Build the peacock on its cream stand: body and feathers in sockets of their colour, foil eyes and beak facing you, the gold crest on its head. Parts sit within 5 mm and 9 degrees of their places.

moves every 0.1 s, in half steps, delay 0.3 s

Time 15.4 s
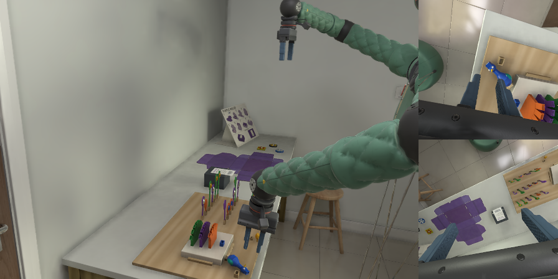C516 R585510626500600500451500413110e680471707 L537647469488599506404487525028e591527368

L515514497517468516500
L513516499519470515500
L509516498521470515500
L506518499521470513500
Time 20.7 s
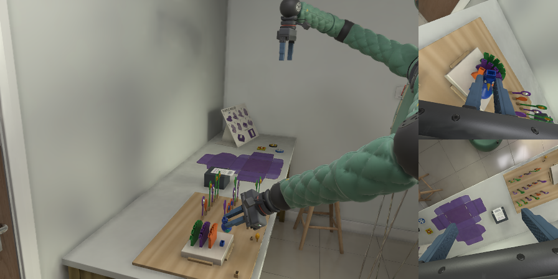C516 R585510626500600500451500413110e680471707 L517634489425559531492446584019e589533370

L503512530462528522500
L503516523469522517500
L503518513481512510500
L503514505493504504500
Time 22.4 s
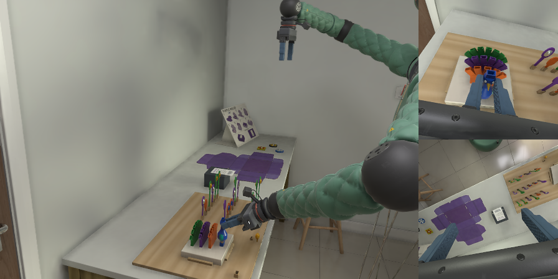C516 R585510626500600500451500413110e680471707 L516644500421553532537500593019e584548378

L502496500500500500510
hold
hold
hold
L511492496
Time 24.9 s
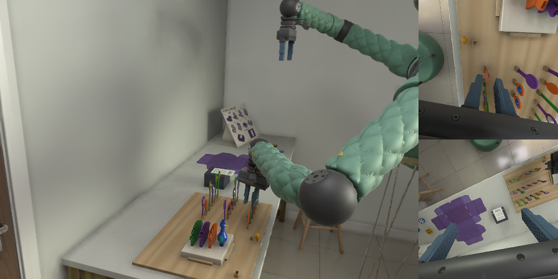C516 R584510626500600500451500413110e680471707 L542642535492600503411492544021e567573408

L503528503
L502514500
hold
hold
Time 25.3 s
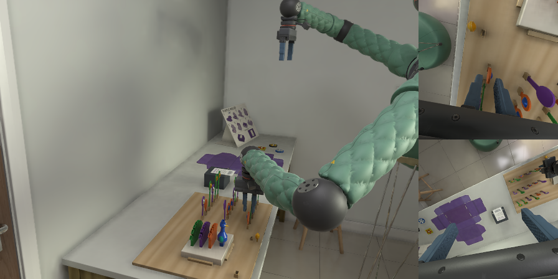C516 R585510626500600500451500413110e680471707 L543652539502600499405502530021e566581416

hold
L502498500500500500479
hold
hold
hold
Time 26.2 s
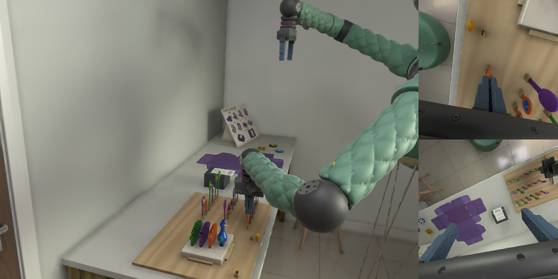C516 R585510626500600500451500413110e680471707 L543653539501600500405501530002e567582416

L490428483505472497500
L481434469507448496500
L475444459510430492500
L470452454513420491500
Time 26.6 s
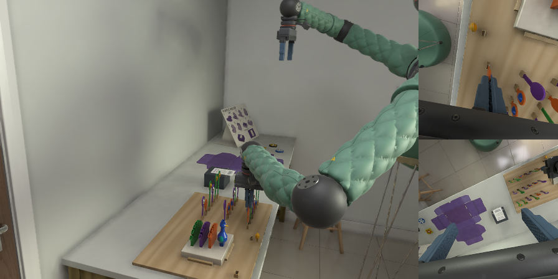C516 R585510626500600500451500413110e680471707 L542644538502600500404501527002e565578414

L468458451513418489500
L469462449512416484500
L467464447510414482500
L467466447509418480500e521462456
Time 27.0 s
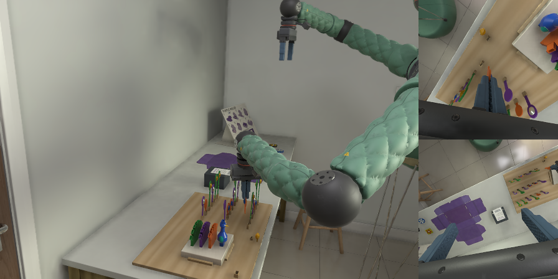C516 R585510626500600500451500413110e680471707 L536632531504600509402506482002e569572404

L468468445509418478500
L468468443510418476500
L469474441508418473500
L467478439507420471500
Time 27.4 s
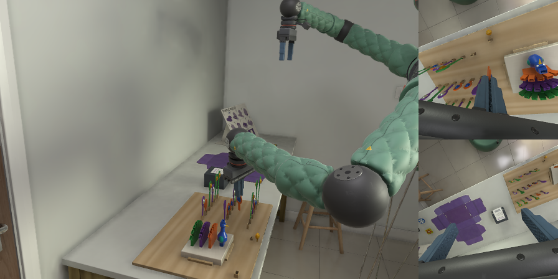C516 R585510626500600500451500413110e680471707 L529626520508598520431520431002e575563393

L467482439506422468500
L465486440506422465500
L464494442504424464500
L461500441503422462500
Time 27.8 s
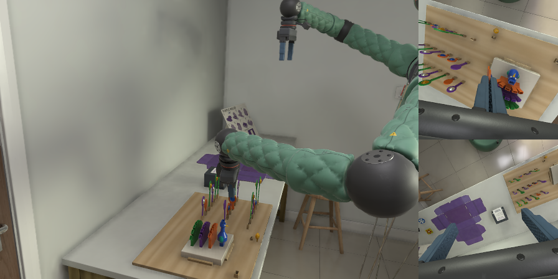C516 R585510626500600500451500413110e680471707 L522621507511594532486533407002e581553382

L461508441503424460500
L460514443504426458500
L461522448502430457500
L465532459502438459500
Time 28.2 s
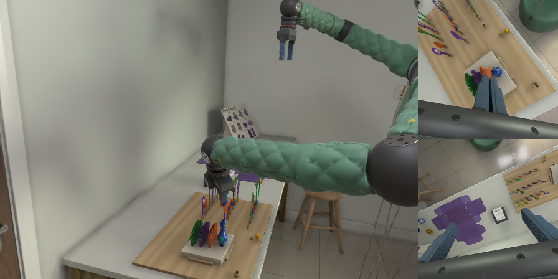C516 R585510626500600500451500413110e680471707 L514619495515589542547532417002e585544376

L470540470500450465500
L476548482500464475500
L483544494499478485500
L495530503499490494500
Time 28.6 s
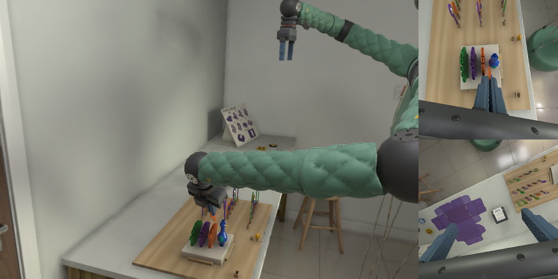C516 R585510626500600500451500413110e680471707 L505625484518583552587511452002e586543374

L501512504
hold
hold
hold
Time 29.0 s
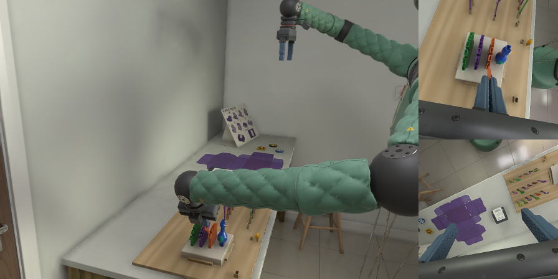C516 R584510626500600500451500413110e680471708 L501634482519581556595499469002e586549377

hold
L503504505
L506508508
L506510510
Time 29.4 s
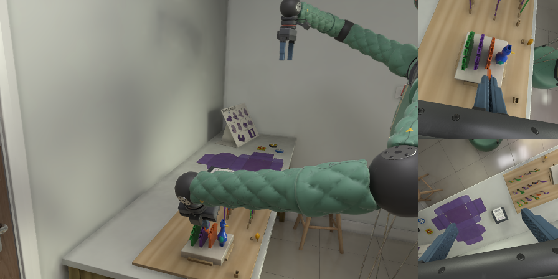C516 R585510626500600500451500413110e680471707 L501634482518581556595499470002e586550377

L506510510
L507514512
L509516514e490526518
L507514512
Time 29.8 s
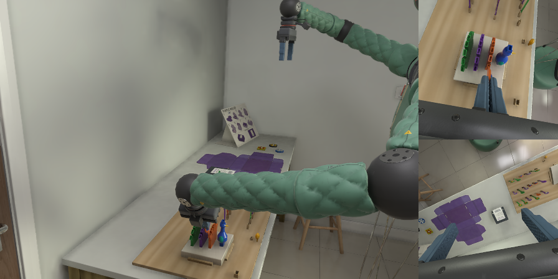C516 R585510626500600500451500413110e680471707 L501636484519581556595499469002e586551378

L504508509
L505504505
hold
hold
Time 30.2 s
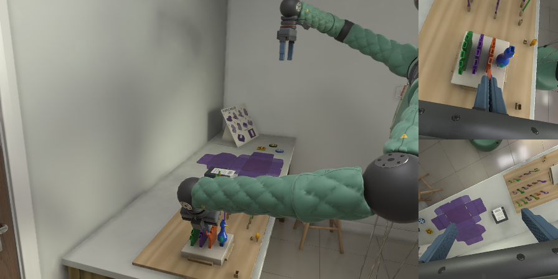C516 R585510626500600500451500413110e680471707 L502640486518581556595499469002e585554379

L504496501500500500517
hold
hold
hold
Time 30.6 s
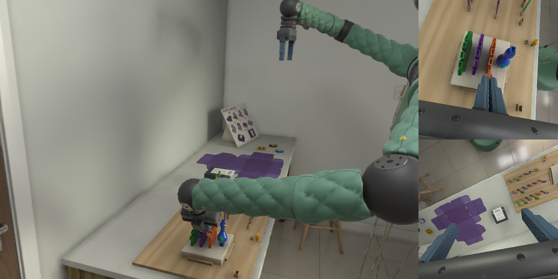C516 R585510626500600500451500413110e680471707 L502641487518581556595500470002e585554379

L501490494
L497478487
L495462488
L494450499
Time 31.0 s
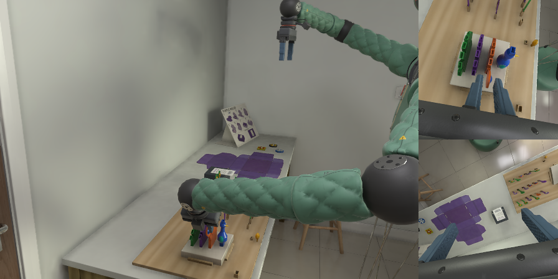C516 R585510626500600500451500413110e680471707 L502641487518581556595499470019e585554379

L495446521498500501503
L494446550495500503500
L498460578491500504500
L498476594483500504500
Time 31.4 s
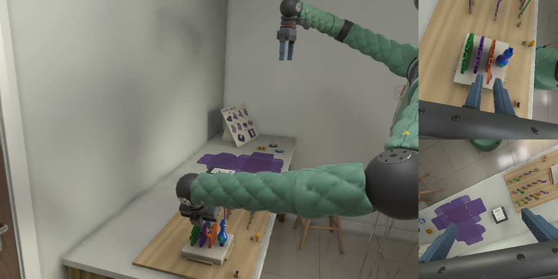C516 R585510626500600500451500413110e680471707 L501635485518581556595499470019e585551378

L502492603478500507500
L502502603475500508500
L503508606475500508500
L503512606473500508500
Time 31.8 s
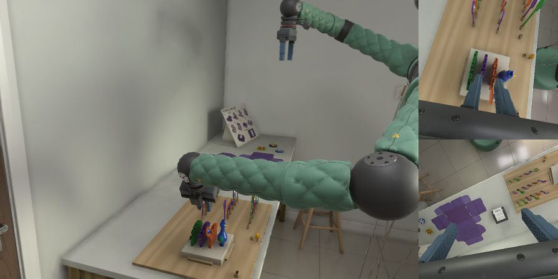C516 R585510626500600500451500413110e680471708 L500627499517585550595499469022e579556384

L505516600475500508500e442552605
L505516600475500508500e443544610
L504518602475500508500
L504520604475500508500
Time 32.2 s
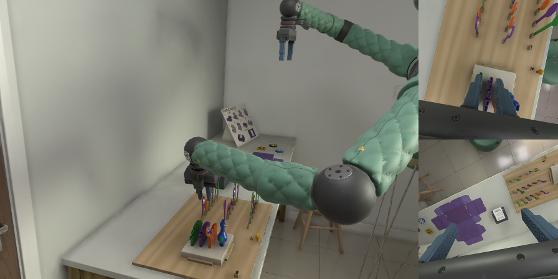C516 R584510626500600500451500413110e680471707 L500629521512593534595499470022e569567401

L505524600475500508500
L504528602473502508500
L503538589478500507500
L503550575485500505500
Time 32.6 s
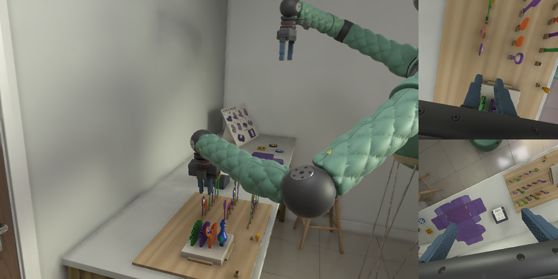C516 R585510626500600500451500413110e680471707 L500634542507598517595499470022e559575422

L502556550491500504500e490526578
L506554528e498522553
L502542509e503518532
L504530501
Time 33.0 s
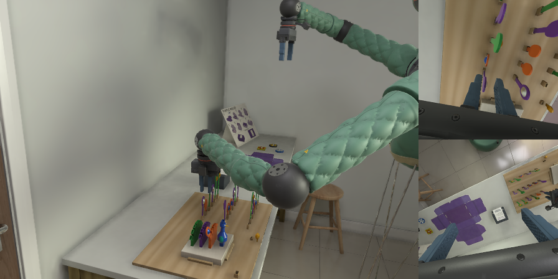C516 R585510626500600500452500413110e680471707 L500642560502600501595498470022e553582445

L502514499
L502506499
hold
hold
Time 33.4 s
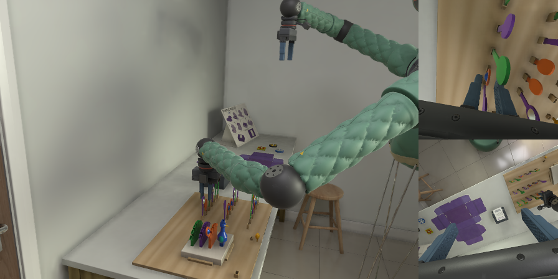C516 R585510626500600500451500413110e680471707 L500652564501600499595499470022e554585450

L502496500
hold
hold
L500496498
hold
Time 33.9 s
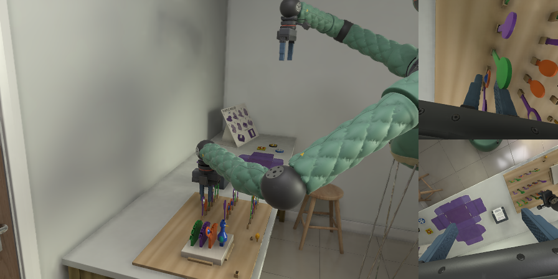C516 R585510626500600500451500413110e680471707 L501653564501600500595499469022e554586450

hold
hold
L502496500500500500478
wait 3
L504488499
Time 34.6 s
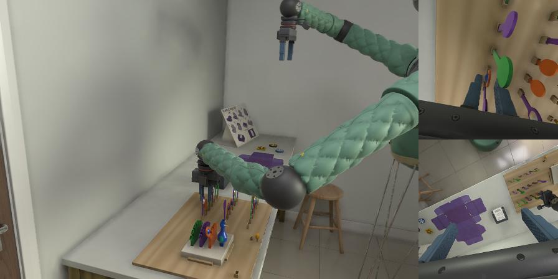C516 R585510626500600500451500413110e680471707 L500653564501600500595499469022e554586450

L502470499
L502446499500504500500
L502424499500510500500
L501414494502528499500e480464499
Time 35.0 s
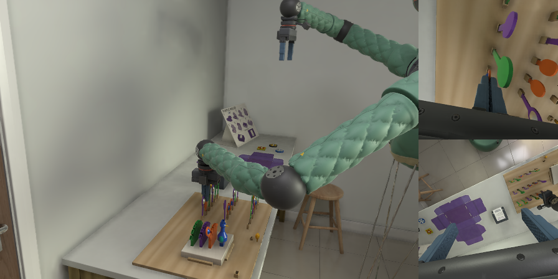C516 R585510626500600500451500413110e680471707 L500653564501600500595499469002e554586450

L500412490506552499500e478456491
L500418482508570500500e482456481
L498422473508580500500e486456472
L498432458510584500500e492458463
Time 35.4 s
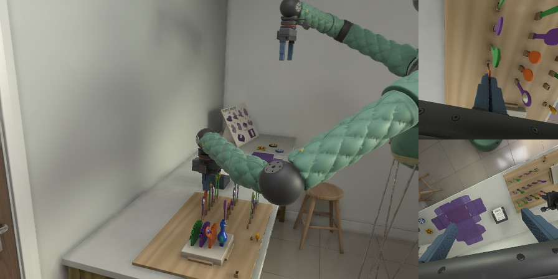C516 R585510626500600500451500413110e680471707 L500639564501600500592499460002e551580447

L499446444510584500500e500462451
L502458431512586503500e509464438
L506470425511586505500e513466435
L506478421513588507500
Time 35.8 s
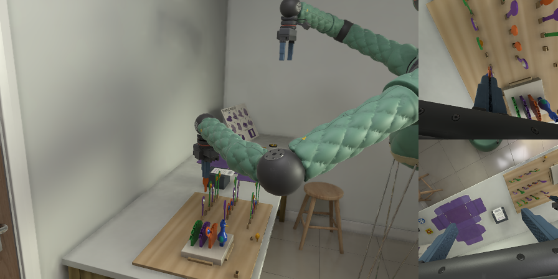C516 R585510626500600500451500413110e680471707 L500624558503600505558503419002e549570439

L508486422513586507500
L509488420512586509500
L510492422512584511500
L509494420511586513500
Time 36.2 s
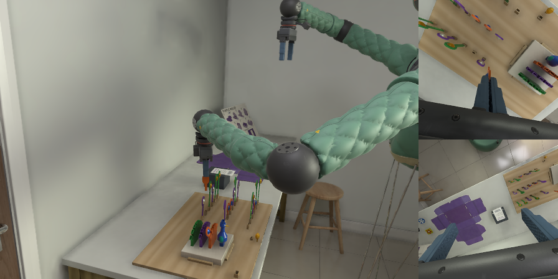C516 R585510626500600500451500413110e680471707 L500618543505599512500512401002e553562422

L509496420513584513500
L509498420513584513500
L509500420515586516500e531466448
L508502422515584516500
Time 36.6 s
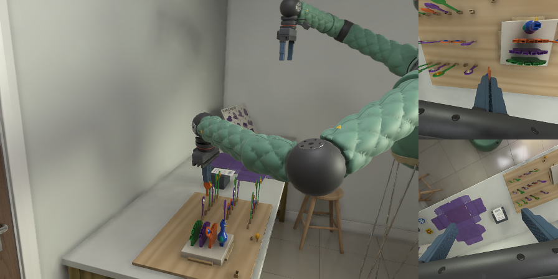C516 R585510626500600500451500413110e680471707 L501616526506598517442518421002e560555406

L506506423514582518500
L508516424514580520500
L507526428514574518500
L506534440511558515500
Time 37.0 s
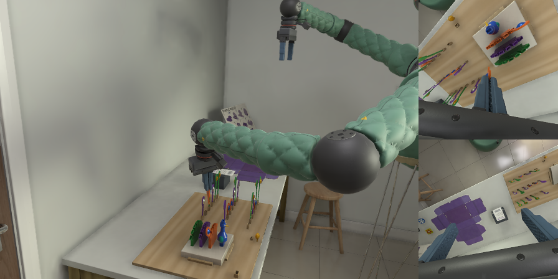C516 R585510626500600500451500413110e680471707 L502617510508597524406515469002e568547392

L506542456508540510500
L508540477502522507500
L506530491501510504500
L504516499
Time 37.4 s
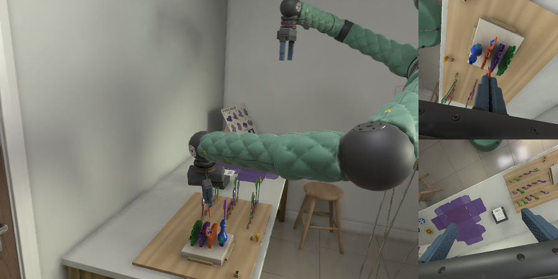C516 R585510626500600500451500413110e680471707 L503622495510595528402504521002e576541383

L504504501
hold
hold
hold
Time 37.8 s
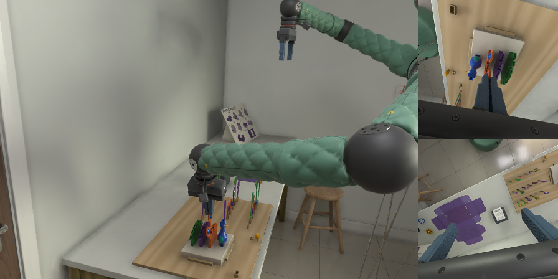C516 R584510626500600500451500413110e680471707 L504630492510595529405500531002e577542382

L503502503
L505508505
L507512506
L507512506
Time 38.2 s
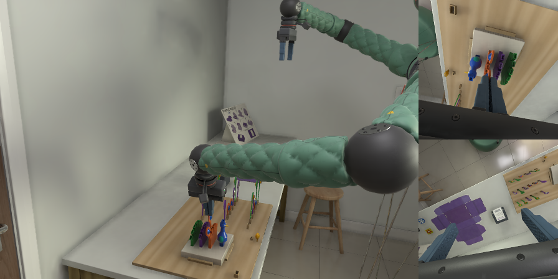C516 R585510626500600500451500413110e680471707 L504630492510595529405500531002e577542382

L506516508
L506520508
L504518507
L503512505
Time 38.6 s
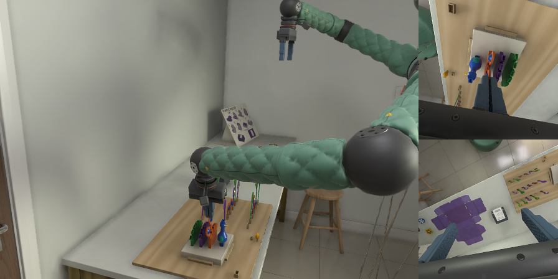C516 R585510626500600500451500413110e680471707 L504632493510595529405500531002e577543382

L503504503
L504498501500500500500
hold
hold
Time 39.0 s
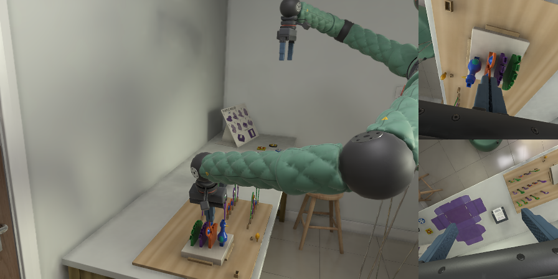C516 R585510626500600500451500413110e680471707 L505637494510595529405500531002e576546384

L504498501500500500517
hold
hold
hold
hold
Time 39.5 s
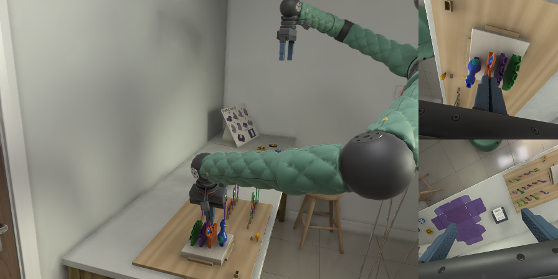C516 R585510626500600500451500413110e680471707 L505637494509595529405500530002e576546384

hold
L500486498
L499470494
L502456499500500500503
L507448514
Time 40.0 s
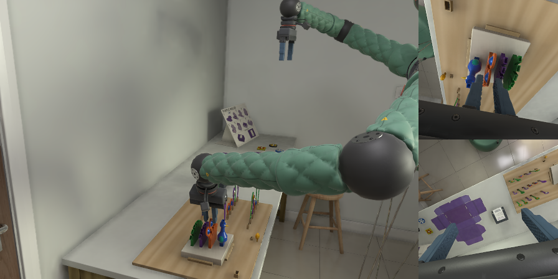C516 R585510626500600500451500413110e680471707 L505637494510595529405500531019e576546384

L514450543e478506522
L524460573
L528478599
L527498609
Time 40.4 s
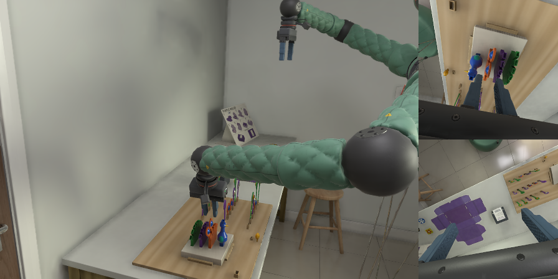C516 R585510626500600500451500413110e680471707 L505630494510595529405500531022e576543383

L528514607496500501500
L528522605489500504500
L528528605484500506500
L531532604480500507500e446558606
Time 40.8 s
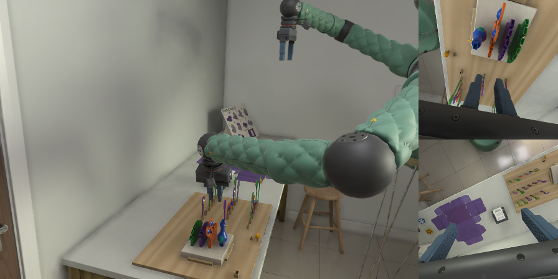C516 R585510626500600500451500413110e680471707 L510626512510595529405500531022e570549390

L532534598477500509500
L534536597477500509500
L536544589479500509500
L533554576479500509500
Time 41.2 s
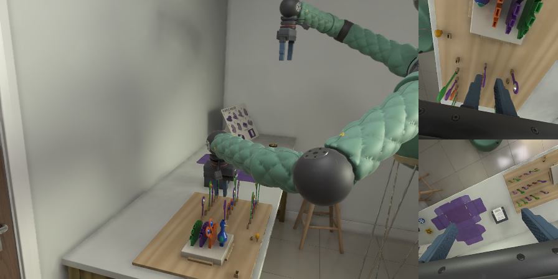C516 R584510626500600500451500413110e680471707 L515632534507598519405501531022e561561408

L524558553484500506500
L515556530
L507546512
L505532503
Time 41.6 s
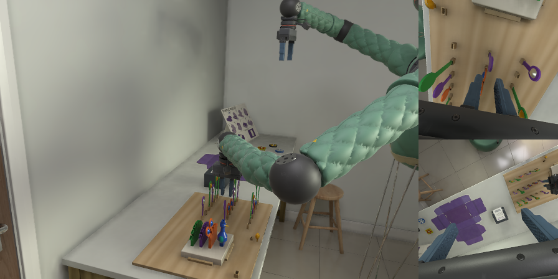C516 R585510626500600500451500413110e680471707 L522642552500600504405499531022e554571429

L502516499
hold
hold
hold
